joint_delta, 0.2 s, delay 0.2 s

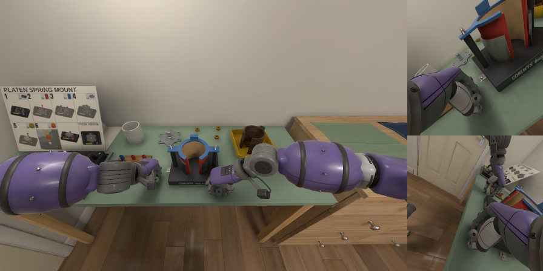R joints 96 49 -97 114 79 -39 -18, 410 -57 816, 0 1 -100, 17 98 1, 21, tips 15 28 124, 24 64 125, 6 64 126, -10 40 66. L joints 105 60 -111 124 25 -57 84, 458 190 815, 0 0 -100, -100 9 0, 19, tips 15 -29 124, 24 -63 125, 6 -63 125, -10 -40 65. Torso joints 416. Base. Head 0 42. Camera 175 0 1303, 74 0 -67, 0 -100 0

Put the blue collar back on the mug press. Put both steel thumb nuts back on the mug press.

R521511514524514476512480t502526490i498486495m499486494r500500496 L524514512523534484480484t502487497i499509498m500507498r500500495 B500500500
